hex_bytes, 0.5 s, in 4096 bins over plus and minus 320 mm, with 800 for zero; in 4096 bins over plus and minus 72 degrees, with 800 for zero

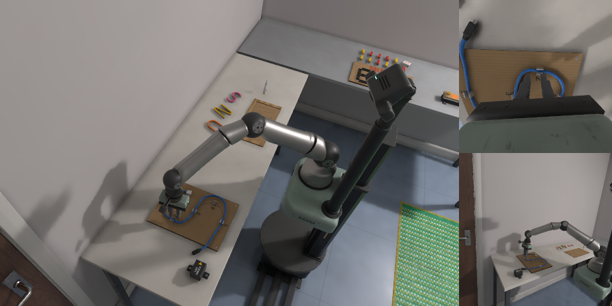R -138 1218 681, -2 100 -8, -96 0 27, 21. Base. Camera 1276, 6 76 64, 100 -7 0

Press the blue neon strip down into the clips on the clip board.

6496A07EB7C8AF289BC83800800800
